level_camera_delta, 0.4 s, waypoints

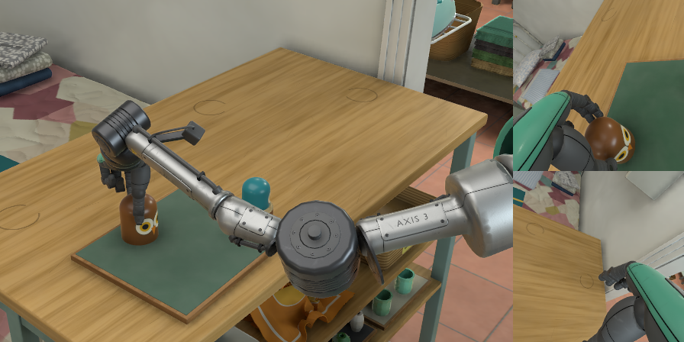R 314 398 1335, 0 100 0, -44 0 90, 96, tips 15 -12 123, 21 106 124, 4 106 125, -13 107 122, -28 104 102. L -176 679 1017, 1 100 0, 19 0 -98, 58, tips 15 -12 124, 23 -85 126, 6 -86 125, -10 -40 66, -22 -39 60. Camera 753, 1 52 86, 100 -3 0

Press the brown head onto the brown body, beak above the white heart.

R500500500 L500509501500500500482t501479497i500510500m500510499r500500498l501500498
